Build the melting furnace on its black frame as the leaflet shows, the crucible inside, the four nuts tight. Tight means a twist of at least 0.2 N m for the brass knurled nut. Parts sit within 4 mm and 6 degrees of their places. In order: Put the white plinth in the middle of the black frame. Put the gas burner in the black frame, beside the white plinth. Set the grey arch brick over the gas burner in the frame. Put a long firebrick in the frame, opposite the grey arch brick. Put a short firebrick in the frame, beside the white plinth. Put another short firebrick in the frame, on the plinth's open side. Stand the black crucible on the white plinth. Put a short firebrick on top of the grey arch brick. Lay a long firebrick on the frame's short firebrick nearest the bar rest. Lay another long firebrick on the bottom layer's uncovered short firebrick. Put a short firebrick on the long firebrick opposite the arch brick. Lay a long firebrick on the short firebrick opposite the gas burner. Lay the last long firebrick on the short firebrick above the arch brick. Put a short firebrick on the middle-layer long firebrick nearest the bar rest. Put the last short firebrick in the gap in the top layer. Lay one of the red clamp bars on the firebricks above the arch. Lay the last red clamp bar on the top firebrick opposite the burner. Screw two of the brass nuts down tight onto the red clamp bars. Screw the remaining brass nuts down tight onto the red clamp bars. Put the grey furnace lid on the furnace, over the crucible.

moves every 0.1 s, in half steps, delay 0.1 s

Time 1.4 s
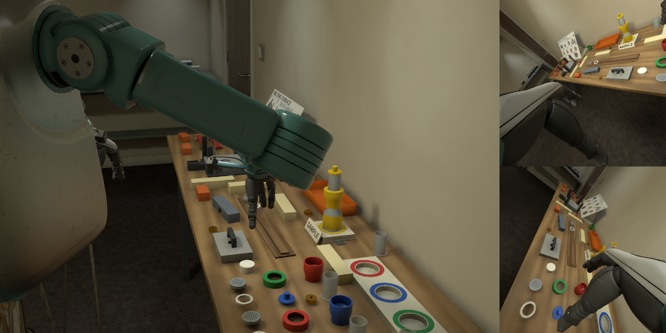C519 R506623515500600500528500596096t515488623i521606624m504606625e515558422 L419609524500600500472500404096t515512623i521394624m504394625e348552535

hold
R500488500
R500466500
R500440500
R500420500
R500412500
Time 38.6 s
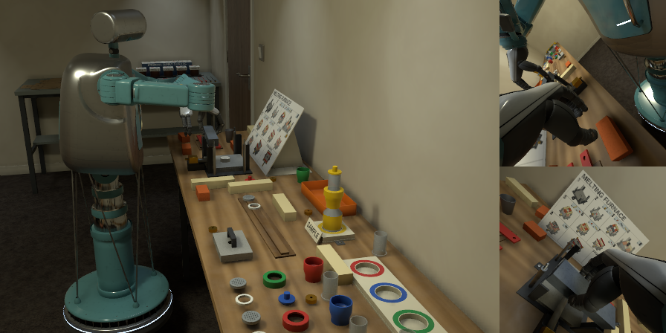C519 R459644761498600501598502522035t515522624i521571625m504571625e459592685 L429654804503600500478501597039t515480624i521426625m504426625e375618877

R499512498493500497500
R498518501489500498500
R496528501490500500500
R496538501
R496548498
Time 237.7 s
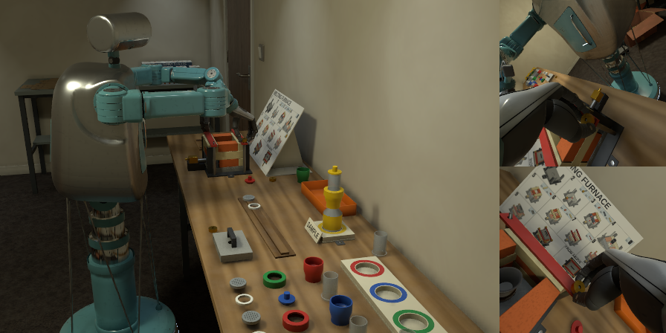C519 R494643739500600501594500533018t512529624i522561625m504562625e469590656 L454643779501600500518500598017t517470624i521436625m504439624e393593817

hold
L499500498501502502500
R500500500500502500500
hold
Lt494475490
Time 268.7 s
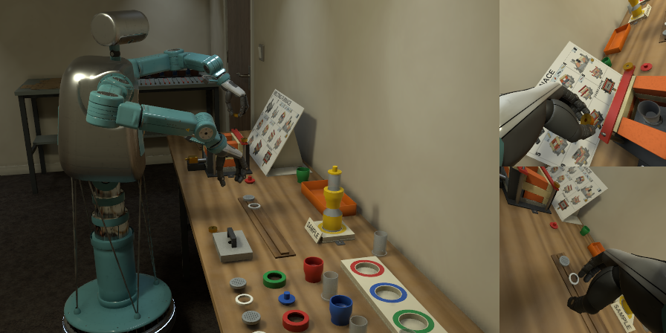C519 R483650631500600501576499565043t515518624i521576625m504576625e398583600 L485629783501600500404500529019t515472625i522437626m504438625e414581846

R460536403498494501500e473496497
R460534411498494501500
R467528420
R474522437500496500500
R482516454
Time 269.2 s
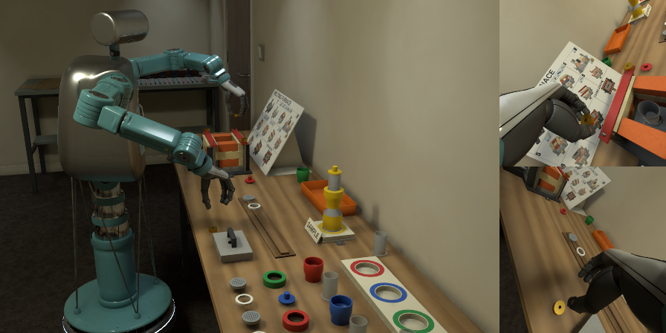C519 R473658609500600501574499568043t515518624i521576625m504576625e393583600 L485629783501600500404500529019t515472625i522437626m504438625e414581846

R490510475
hold
hold
Lt503488497m500504498
hold
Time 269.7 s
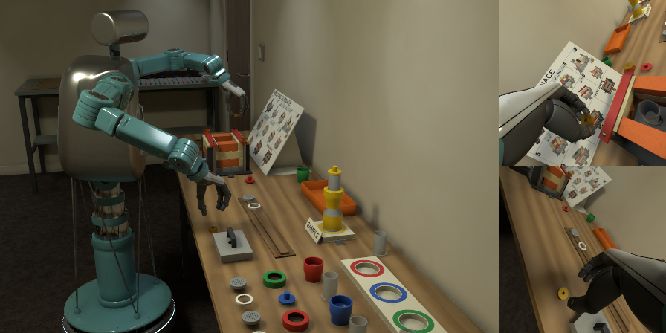C519 R472660606500600501573500568043t515518624i521576625m504576625e393584600 L485629783501600500404500529019t515472625i522437626m504438625e414581846

hold
R500516503
R498536504497498500500
R498552504
R500560503 Lt500488497m500502499
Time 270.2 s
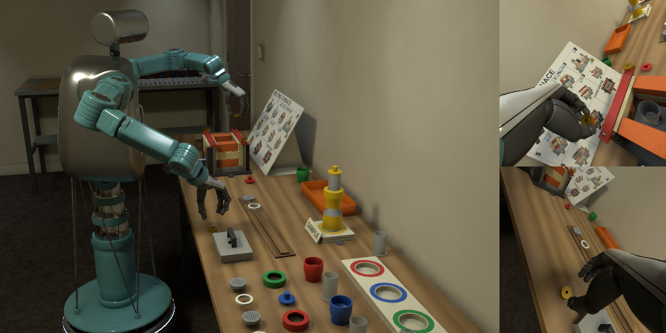C519 R472666607500600499573500569043t515518624i521576625m504576625e395585600 L485629783501600500404500529019t516472625i522437626m504439625e414581846

R501556502
R500544500
R500526500
hold
hold
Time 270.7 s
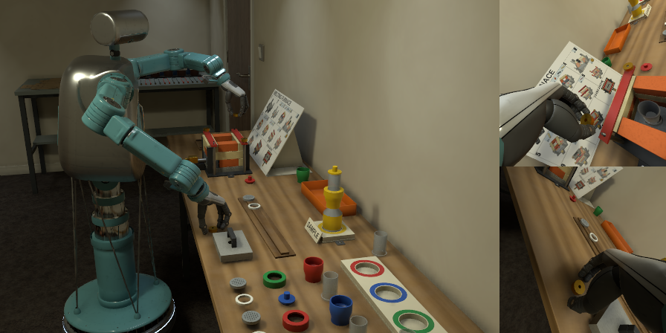C519 R472676607500600499573500569043t515518624i521576625m504576625e400587600 L485629783501600500404500529019t515472625i522437626m504438625e414581846

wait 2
Rt500504500i500498500m500498500
Rt500506500i500495500m500496500
hold
Rt500505500i500495500m500496500
Rt500504500i500495500m500496500
Rt500504500i500495500m500496500
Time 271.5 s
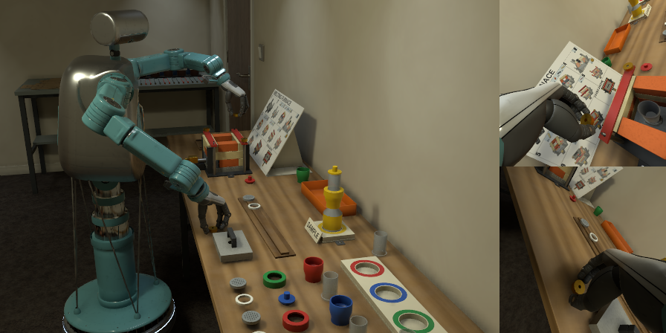C519 R472676607500600499573500569032t515524624i521570625m504571625e399587600 L485629783501600500404500529019t515472625i522437626m504438625e414581846

Rt500504500i500495500m500496500
Rt500504500i500495500m500496500
Rt500504500i500495500m500496500
Rt500499500i500501500m500496501
Ri500501500m500496501
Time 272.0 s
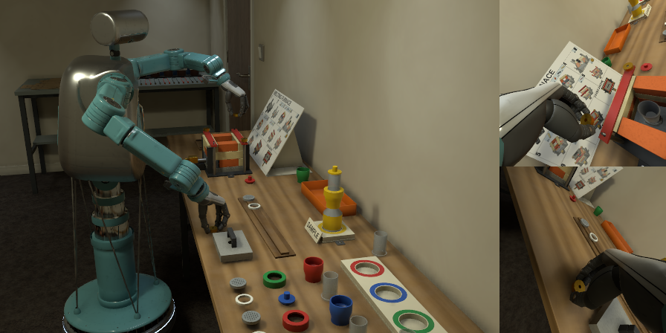C519 R472676607500600499573500569023t515527625i521565626m504565625e399587600 L485629783501600500404500529019t515472625i522437626m504438625e414581846

Rm500496500
hold
Rt501506499i500496499m500499499
Rt500507499
R500496500 L498504501
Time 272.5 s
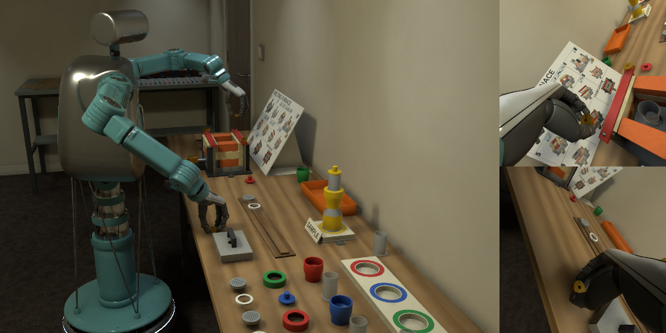C519 R472676607500600499573500569022t515527624i521565625m504562625e399587600 L485629783501600500404500529019t515472625i522437626m504438625e414581846

R498488501 L497510502
R498474501t500506499i500496499m500498499 L495524506
R499460506t501507498m500497499 L491534509
R500438520500496500500 L488540511
R500418537500494500500 L489538513
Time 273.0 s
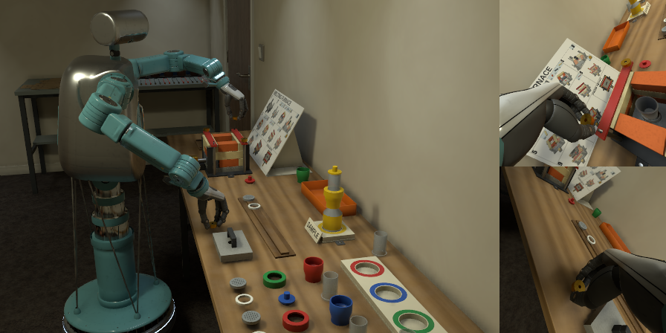C519 R472669608500600499572500569021t515528624i521564625m504563625e395585600 L484634784501600500404500529019t515472625i522437626m504438625e413584848

R498408548500492500500i499495499 L493526507498502501500
R497406557500490500500t500507499m500497499
R496406560501488502500t500508498i499494498
R497406561503488500500t500509498i500494498
R497408561502488499500
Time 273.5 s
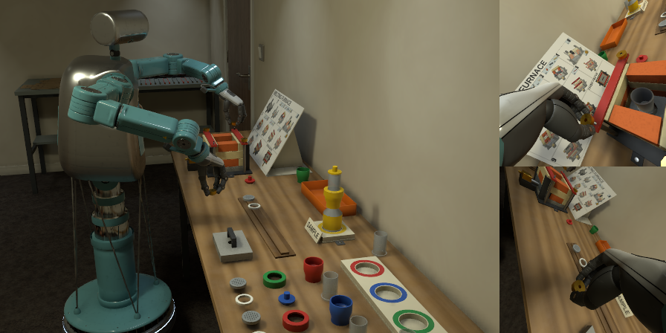C519 R471645622500600499566501575020t515528624i521564625m504563625e388579600 L483638786500600500404500529019t515472625i522437626m504438625e412586849

R498412566500488500500e500502500
R497420574501488502500e510504500
R497428584503486500500
R495444595503484500500
R495458602500482500500
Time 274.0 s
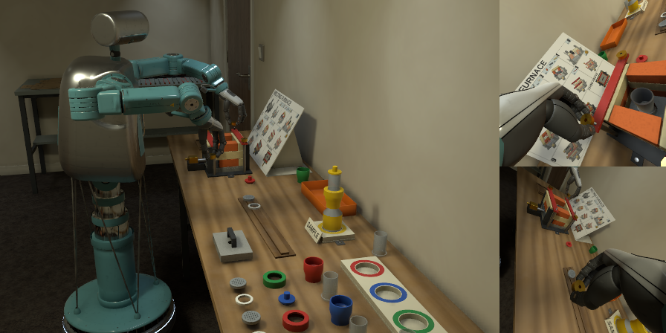C519 R470623641500600500557500582020t515528624i521564625m504563625e391579600 L483638786500600500404500529019t515472625i522437626m504438625e412586849

R496476607500480500500
R495488610503480500500
R494494611503480500500
R494498611500480500500
R494502611500480500500
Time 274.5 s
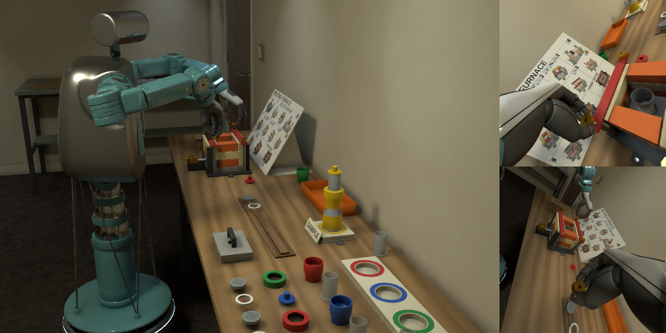C519 R468618670500600499541500591020t515528624i521564625m504563625e409584603 L483638786500600500404500529019t515472625i522437626m504438625e412586849

R495504612503480500500
R494510611503480500500e592524542
R493518609502480499500e592526552
R494526608502480499500e589528561
R495536605500480500500e583532563
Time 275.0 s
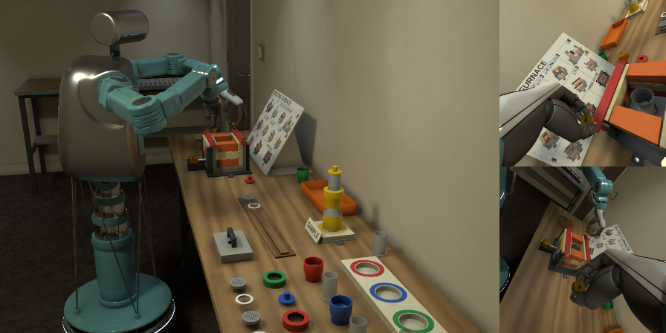C519 R466621699500600500524500597020t515528624i521564625m504563625e434592615 L483639786500600500404500529019t515472625i522437626m504438625e412586849

R494542601500482500500
R493548596502484499500
R495548588502484499500
R495546578502486499500
R497538561500490500500
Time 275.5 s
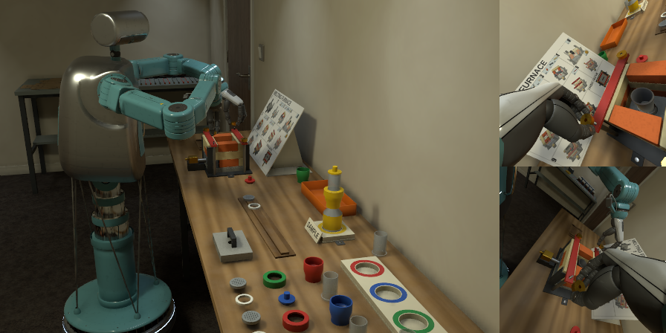C519 R465633724500600500508500600020t515528624i521564625m504563625e450601633 L483638786500600500404500529019t515472625i522437626m504438625e412586849

R497528544500492500500
R498514521
R499506506
hold
hold
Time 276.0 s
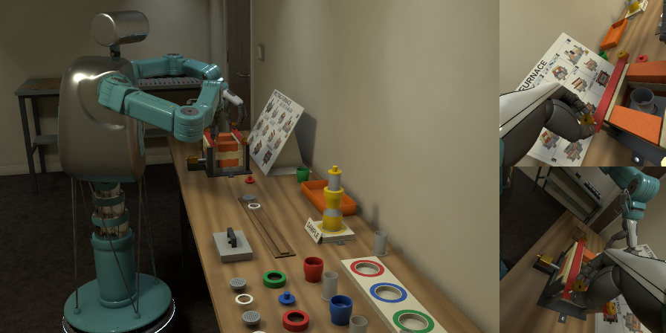C519 R464638732500600500504500600020t515528624i521564625m504563625e453604639 L483638786500600500404500529019t515472625i522437626m504438625e412586849

R500498500
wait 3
R500502500501500502500 L500502497498500501500
R502506499502500503500 L500506497
R502508499 L500506497498500501500
R502506499 L500506500
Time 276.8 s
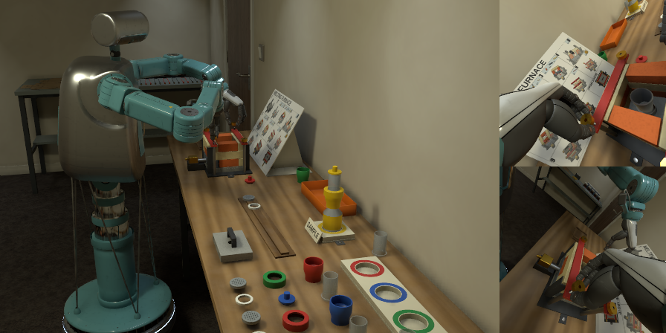C519 R464639732499600501504499600020t515528624i521564625m504563625e453604638 L483639785499600499404500529019t515472625i522437626m504438625e412587849

R500504500 L500504500
R499504498 L500504500
R499504498 L500504500
R500504500 L500504500
R500504500 L500504500
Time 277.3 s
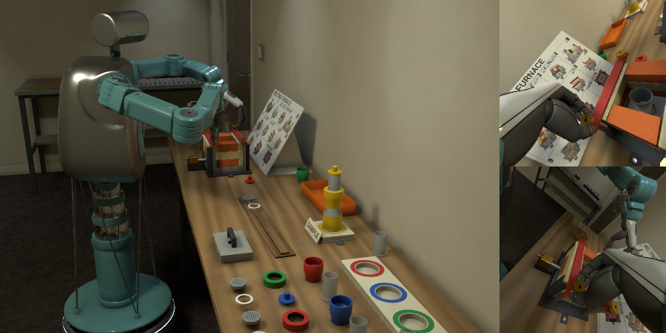C519 R464640732499600501504499600020t515528624i521564625m504563625e452605638 L483640785499600498404500529019t515472625i522437626m504438625e412587849

R500506500 L500506500
hold
hold
hold
R497504500499500498500t500505499i500497499m500498499 L499504498502500499500t500494499i499504499m500501500
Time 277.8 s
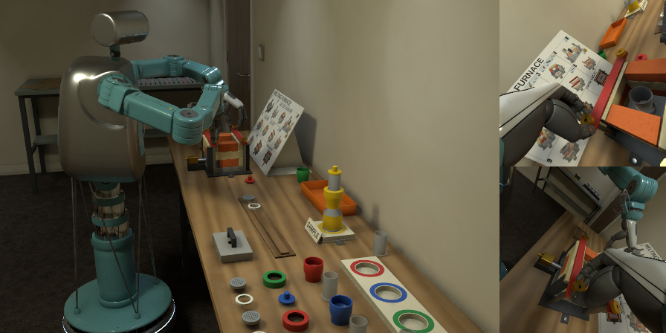C519 R464641732499600501504499600020t515528624i521564625m504563625e452605638 L483641785499600498404500529019t515472625i522437626m504438625e412588849

R496506498498500497500t500499500i500499500m500499500 L498506497503500498500t500501500i500501500m500501500
R498508497i500501500m500501500 L496506498i500499500m500499500
R500506497t500498500i500502500m500502500 L493506497t500502500i500499500m500498500
R507504485t500498500i500503500m500502500 L483504493t500502500i500498500
R520502476m500502500 L471502487t500503500i500498500m500498500
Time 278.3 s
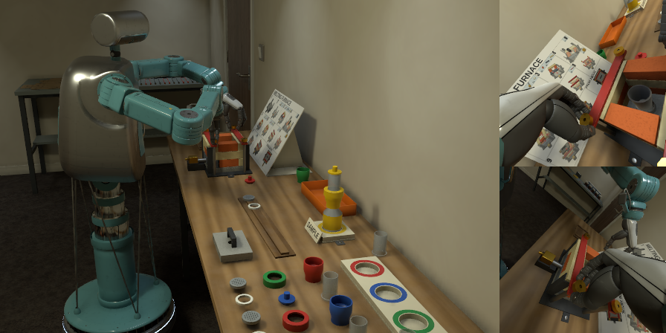C519 R465642731500600500503500600026t514526624i522568625m504566626e452605637 L482642785501600500404501529025t514474625i522433626m503433626e412588849

R534500475 L468502473i500498499m500500499e504494495
R541502488i499495499 L477504462m501505497
R524502520i499491498 L511506467m502511496
R495502551i499492498 L547504490m501510496
R450500546t501500500i500498500m500502500 L557500541m500502500
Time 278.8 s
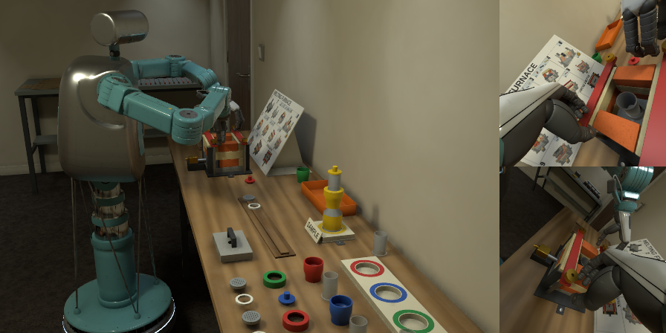C519 R470643733500600500503500600026t514525624i521566625m504566626e453606641 L483643778500600500404500529028t514476625i522431625m504434624e416588845

R416498517i500501501e499498496 L536498580t501499500i500501500m500499501
R422498478 L496496580m500497502
R458498456t509509500 L469498557t492491499
R506500461t502503500 L465502506t497495499
R535500480 L475500469t499498499
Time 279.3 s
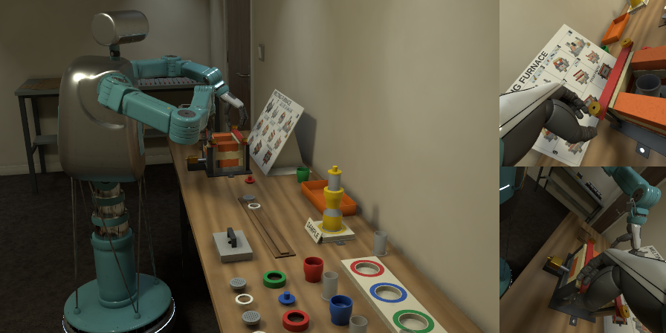C519 R458642729500600500503500600028t516526625i521567626m504569626e450605634 L482643792500600500404500529027t515475625i522432625m504432625e408589852

R548502495 L483500456e518492484
R558502495m499495499 L480502445i501504499
R553502488m500491498 L476502443i501511498
R549500492m500493498 L478502446i500512498m501504499
R527500520i499490498m500499499 L511502465i500504499m502511497
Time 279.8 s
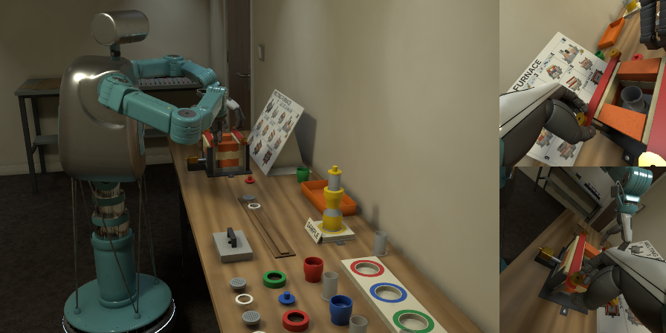C519 R470643728500600500503500600029t515526625i521572626m504567625e451605636 L478643780501600500404501529029t515474624i521433625m504426627e413588848

R495500551i499492498m500501500 L547500490i500500501m501509497
R450500546i500499500 L555500539i500498501m500502500
R416500517 L538500579m500499501
R421500476 L498498578
R457500457t509509499i500501500 L470500561t492494500m500499500e455494540
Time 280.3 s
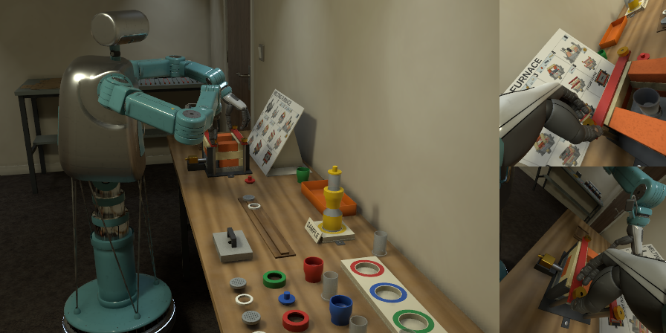C519 R458642733501600500503500600030t513523625i521567626m504567625e452606639 L486642789500600500404500529030t519478625i521433626m504433625e411589849

R507502463t502503499 L464504509t495495500i500499500
R535502480 L476500470t498499500
R548500495e506490505 L483500456t499500500
R558500495 L482502444i501503499
R553502488m499492498 L478502442i501511498
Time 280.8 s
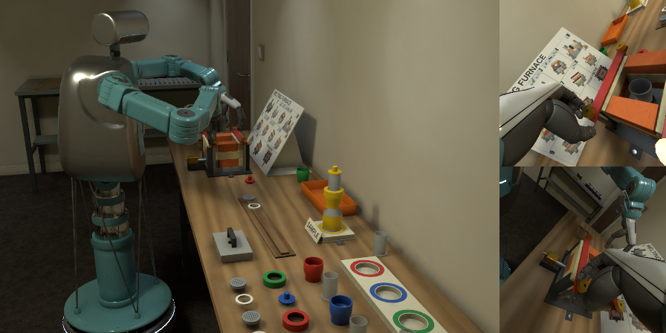C519 R465642729500600500503500600032t515526624i522573626m504572626e451604635 L480643786501600500404501528033t515474625i521424626m504429626e411588850

R549500492i499494499m500493498 L477502445i500512498
R527502520i499490499m500498500 L510502463i500505500m501510498
R495500551i499493499m500501501 L547500490i500500501m500508498
R450500546i500499500m500502501 L557500541i500498501m500502500e505494494
R416500517i500501500 L538500579i500498500m500499500
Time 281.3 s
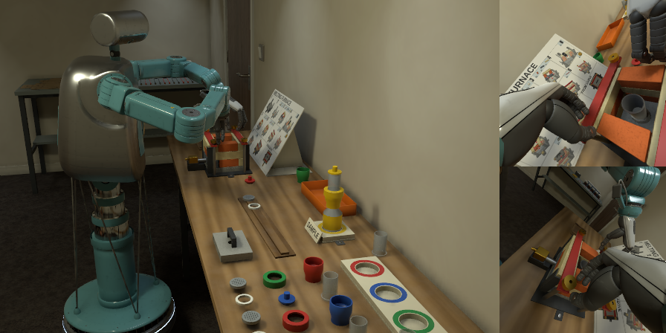C519 R468643735500600499504501600029t511524624i521566625m504567626e454605641 L485643781499600500404500529027t518476625i521434626m504434625e416588845

R421500476 L496498580
R457500457t509509500 L467500561t492492499
R507500463t502503500 L463504507t495494499
R535500480 L477500468t498498499
R548500495t500499500 L484498455t498500500
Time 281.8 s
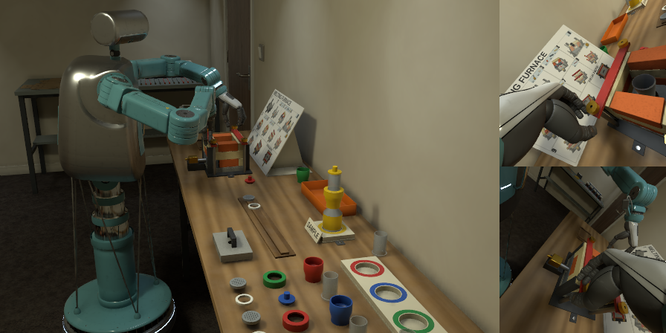C519 R459642729500600500503500600029t516526624i521567625m505572627e450605634 L481643791501600500404501528028t515474624i520429626m504432625e408588852

R558502495m499495498 L482500444
R553502488m499491497 L478502442i501510498
R547500490m500494498 L478502446i501512498e521496482
R525500521i499491499m500499500 L510502463i500505499m501510498e527494476
R495500551i500493499m500501501 L547500490i500500501m500509498
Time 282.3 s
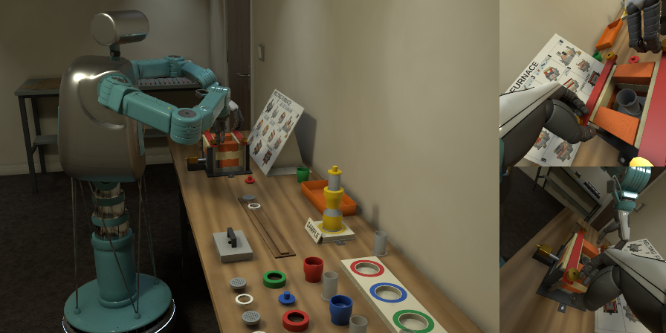C519 R471642729500600500503500600027t515526624i521568626m504566625e452605638 L479643778500600500404500529027t515475625i521435625m504431625e415588847

R450500546i500499500e514498527 L555500539i500498501m500502500
R416502517 L538502579m500499500
R421500476t504503500 L498498578i500499500
R458500456t508509500i500501500 L470500561t489492499
R507500463t502503500 L464502509
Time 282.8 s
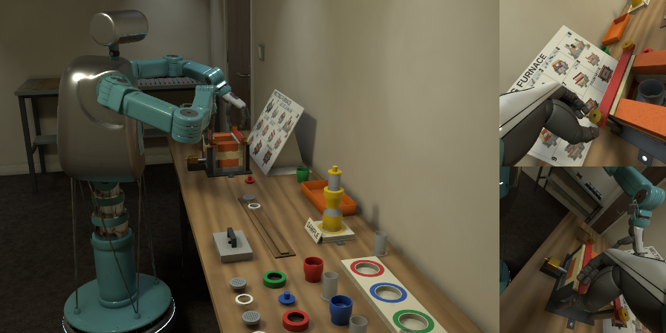C519 R457642731501600500504500600028t515525624i521567625m504567625e451604635 L483643792500600500404500529028t516476625i521432626m504432625e409588851

R533500481 L475500469
R548500495 L483500456
R558500495 L480502445t501500500
R553502488m499492497 L478502442i501510498e523494481
R547502490m500494498 L478502446i501512498
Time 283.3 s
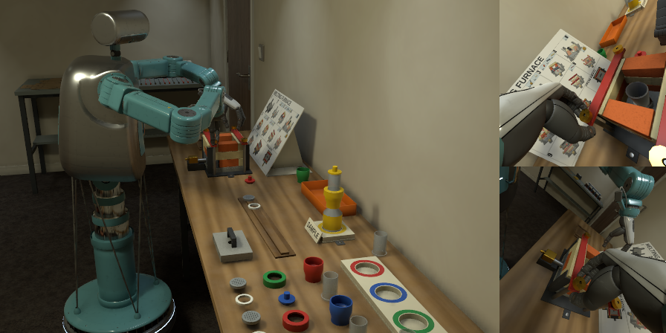C519 R468642729500600500503500600031t516526624i522575626m504568626e451604636 L479642783501600500404501529032t515474625i521429626m503423627e412588849

R527502520i499491498m500499499 L510502463i500505499m501510498
R496500550i500492499m500501501 L547500490i500500501m501509498
R450500546i500498500e514500527 L555500539i500498501m500502500
R416500517i500501500e499498498 L538500579
R422498478i500502500 L498498578
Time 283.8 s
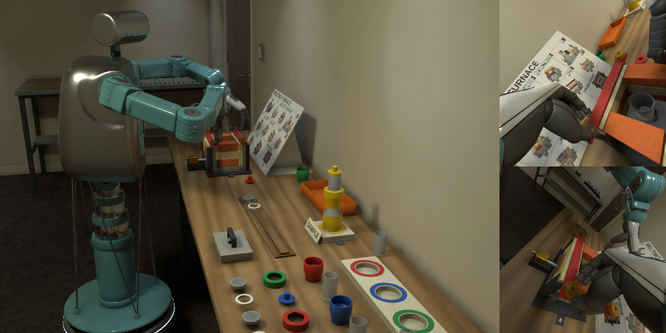C519 R463643734500600499504501600034t509518625i521566625m504568626e454604640 L486643784499600499405499530032t527480625i521433626m504433625e414588847

R457500457t508509499 L469500562t491494499m500499500
R507502463t502503500 L464504509t494495499m500499500
R535502480t500501500 L475500469t498498500
R548500495 L484498455
R558500495m499495498 L482500444i501503499
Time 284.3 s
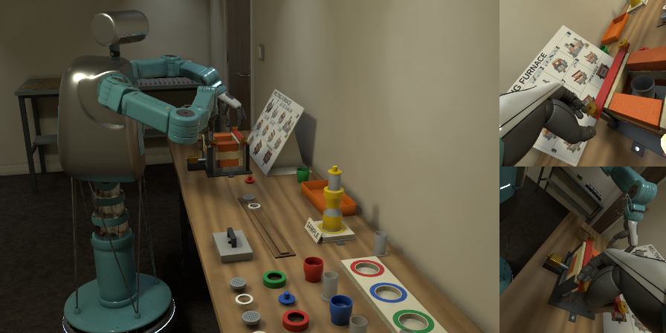C519 R462642729500600500503500600030t516526624i521568625m505575627e451604635 L481642789501600500404501528031t515474625i520424627m504432625e409588851

R553500488m499492497 L477502440i501510498
R547500490m500494498 L478502446t500501500i501511498
R525502521i499490499m500499500 L511502465i500505499m501510498e525494477
R495500551i499492499m500501501 L547500490i500500501m501508498
R450500546i500498500 L555500539i500498501m500502500
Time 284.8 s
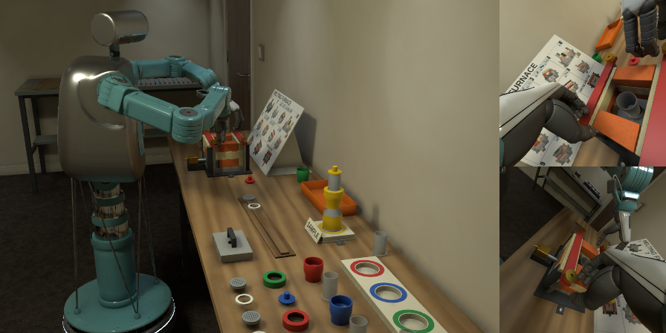C519 R470643733500600500503500600026t515526624i521566625m504567625e454605640 L483643779500600500404500529026t515474625i521434625m504433625e416588845

R417500515i500501500e499498498 L538502579m500499500
R422498478 L496498580
R457498457t509509500 L470500561t489492499
R507502463t502503500i500501500 L464502509
R533502481 L478500469
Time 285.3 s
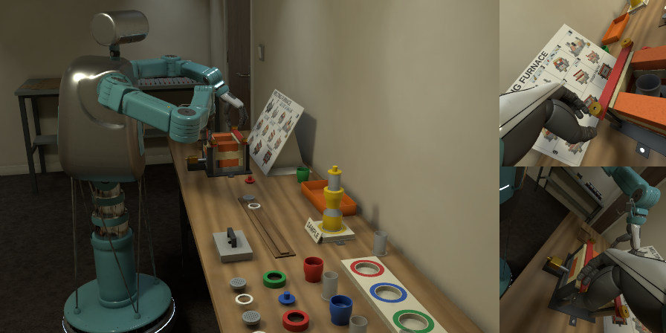C519 R458642729500600500503500600027t516526625i521567625m504569626e450604634 L482643792500600500404500529027t515475625i521432626m504432625e408589852

R537504507t500499500 L500502463
R538506519 L510506463t501500500i501503499
R522506514m499494498 L510506476i501507498
Rm500496499 L503500490
Li500501500
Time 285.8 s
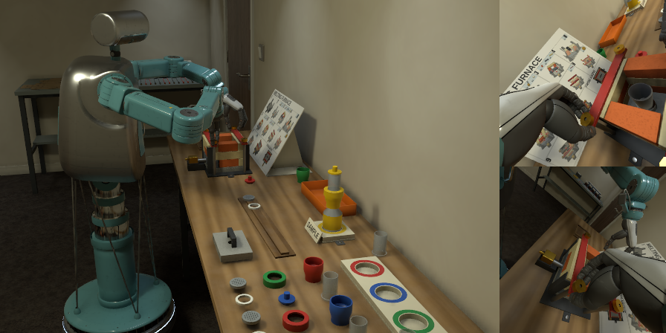C519 R464643731500600500503500600027t515526625i521568625m504567625e452604638 L483643785500600500404500529026t515474625i521433625m504432625e412589849

R500500500m501500500
hold
R504500492m500502501 L492500496
R513498481 L477498489
R526498474 L471498477e500492500
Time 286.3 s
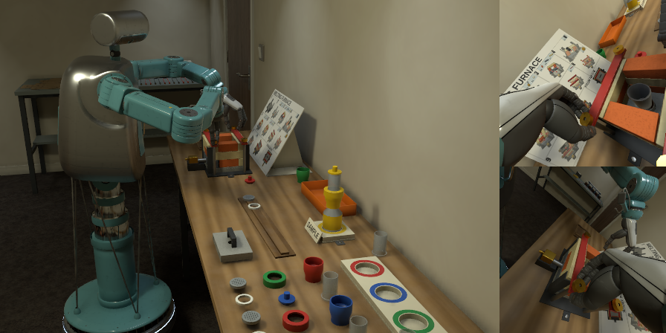C519 R465643730500600500503500600029t515526625i521571626m504568626e452604636 L481643785501600500404501529029t515474625i521430626m504430626e412589849

R539498479 L470500462
R534500503i499491499 L493502460m501508498
R513500538i500490499 L531502475m501511498
R473500552i500497500 L555500514m500505499
R429500534i500501500 L551500564m500501500
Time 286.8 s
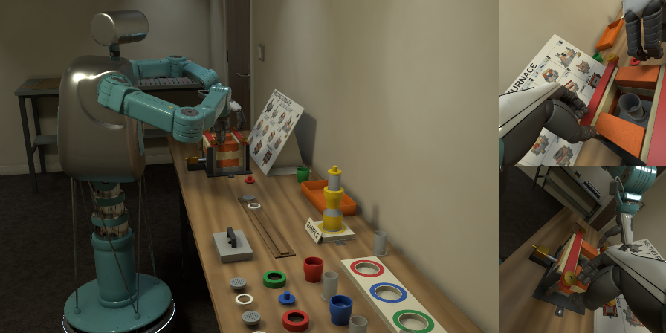C519 R469643734500600500504500600027t515525625i521566625m504568626e454605641 L484643780500600500404500529025t515474625i521433625m504434625e416589845

R416498497 L517500581500500500500m500498500
R434500464t507507500e474492454 L480498574t492497499
R487500458t503505499 L465500537t491491499
R523500471 L471502487t497497499
R542500489 L481500460
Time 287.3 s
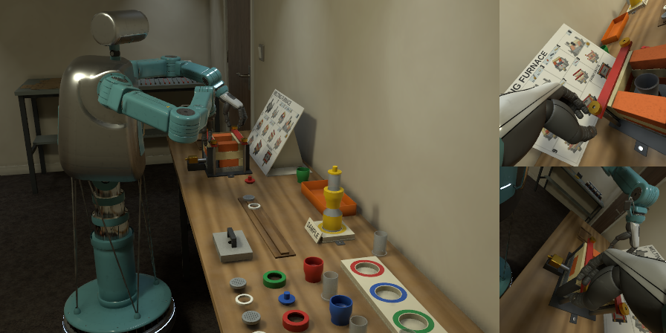C519 R458643728500600500503500600028t515526624i521568625m505571626e450603634 L481643791500600500404500529027t516474624i521432626m504432625e408589852

R554502496m499497499 L484500450e521494482
R557502491t500499500m499492497 L479502441
R554502486m499491497 L475502444i501511498
R538502505i499491499m500496499 L492502454i500509499m501507499
R514500539i499489498m500500501 L531502475i500502500m500510498
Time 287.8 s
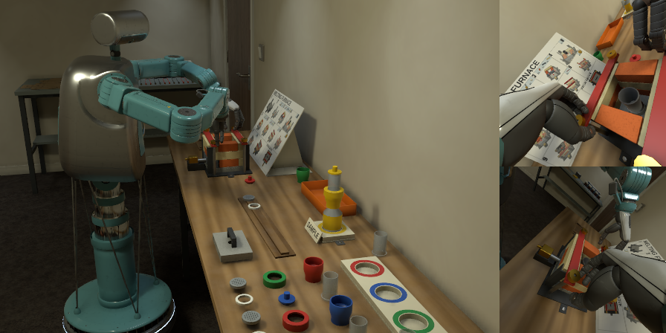C519 R471643728500600500503500600027t515526624i521570626m504566624e452604636 L478643779500600500404500529027t515474624i521434625m504430626e414589847

R473500552i500496500m500502501 L557500513i500499500m500504499
R427500533i500501500 L550500562i500498500m500501500
R415498495m500501500 L517498581i500498500m500499500
R434500464t509506500 L481498576t492497500e453492544
R485500459e473488453 L466500542m500499500
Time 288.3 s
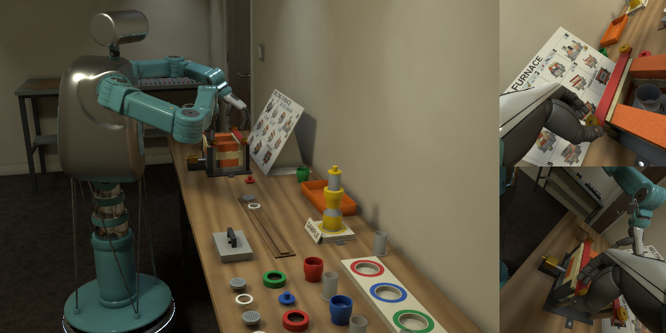C519 R457643731501600500504500600029t514524624i521568625m504568625e452605637 L485643791500600500404500529029t518477625i521432625m504433625e410588850

R524502472t501502500 L469502488t497497500
R543500488 L479500458t499499500
R554502496 L484502450
R563502491m499494498 L480502438i501503500
R555500485m499492498 L473502428i503507499
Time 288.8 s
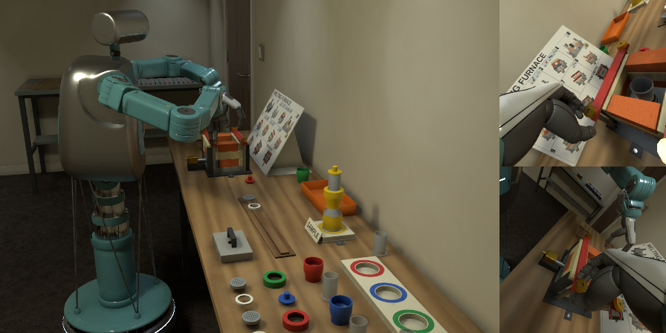C519 R466643729499600500503500600031t516526624i522575626m504569626e451603635 L480643786501600501404501527032t515474625i520424626m503429626e411588850

R538500502i499492499m500497499 L490500445i502511499
R511500539i499491499m500500501 L529502472i501504499m501510498
R474500553i500497499m500501500 L555500514i500501500m500504499
R429500534i501500500 L551502564i500498500m500501500
R415498495i500501500 L517498581m500499500
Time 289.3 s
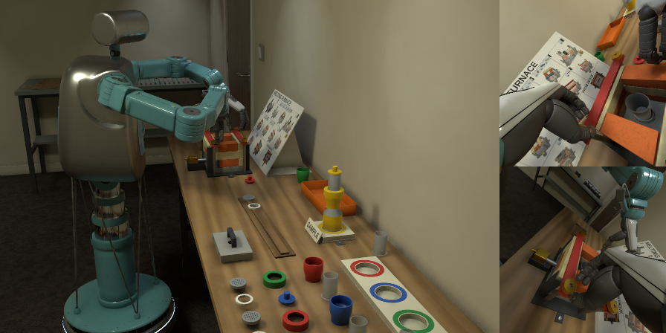C519 R466643735501600499504501600031t506522624i521566625m504567625e454604641 L486643782499600499405499530029t524478625i521433625m504433625e415589846

R433500462e476492453 L481498576t492496499i500499500e453494544
R485500459t506505500 L467500543t489492499e461492535
R523502474t501501500i500501500 L469504488t495497499
R538500495 L487500462t498499500
R542502514 L507502463t499500500
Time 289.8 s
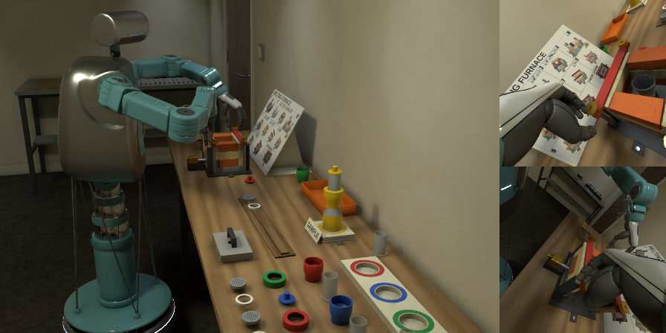C519 R460643729499600500502500600029t516526624i521568625m505572626e451603635 L481643790501600501404500528028t515474624i520429626m504432625e409588851

R537504517 L513506466
R516504508500500500500m499495499 L508504480i501505499
Rm500499500 Li500502500
hold
L500500500i500499500
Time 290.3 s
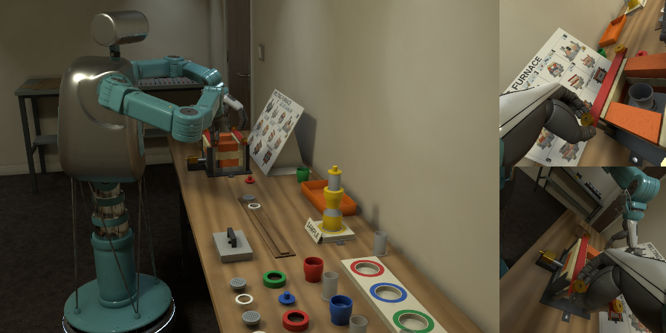C519 R465643731500600500503500600027t515526624i521567625m504567625e452604637 L483643786500600500404500529026t515474624i521433625m504432625e412589849

Rt500502500i500499500m500498500 Lt500498500i500502500m500503500
R500498500t500505500i500497500m500496500 L500496500t500495500i500505500m500505500
R501498502m500496500 L500496500i500504500
R501498502t500504500i500496500m500496500 L500496500t500501500i500499500m500505500
Rt500499500i500501500m500495500 Lt500501500m500505500
